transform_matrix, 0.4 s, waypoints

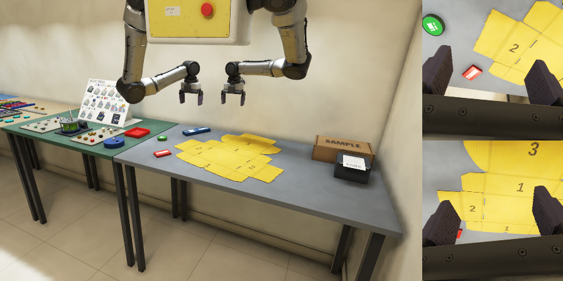R 449 17 220, 0 0 -100, 0 -100 0, 94. L 360 222 220, 0 0 -100, 0 -100 0, 94. Base. Camera -776 -363 503, 86 35 -37, 39 -92 2
right matrix: 1.000 -0.001 0.001 0.449 -0.001 -1.000 0.001 0.017 0.001 -0.001 -1.000 0.220; gripper: 0.094
left matrix: 1.000 0.000 0.000 0.360 0.000 -1.000 0.001 0.222 0.000 -0.001 -1.000 0.220; gripper: 0.094
base: 0.000 0.000 0.000

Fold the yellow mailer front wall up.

right matrix: 1.000 -0.001 0.000 0.448 -0.001 -1.000 0.001 0.017 0.000 -0.001 -1.000 0.220
left matrix: 1.000 0.000 0.000 0.360 0.000 -1.000 0.000 0.222 0.000 0.000 -1.000 0.220
base: 0.000 -0.003 -0.044
